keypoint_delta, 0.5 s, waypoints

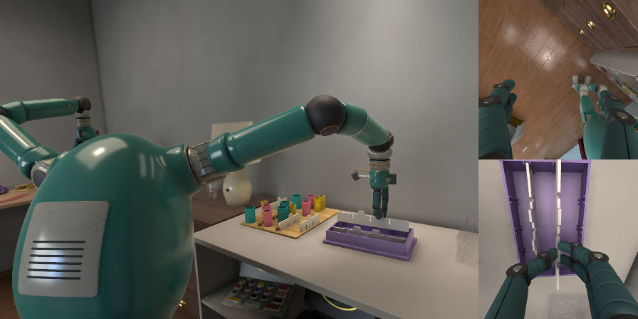R 423 308 863, 1 100 7, 59 -6 81, 0, tips 0 -7 145, 12 8 147, -12 7 146. L -641 104 1173, 0 100 0, 99 0 -17, 126, tips 0 75 145, 12 -74 147, -12 -74 147. Base. Camera 404, -1 12 99, 100 7 0

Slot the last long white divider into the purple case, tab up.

R499517497500499507500498508t500517491i500484492m500486493 L500500500 B500500500
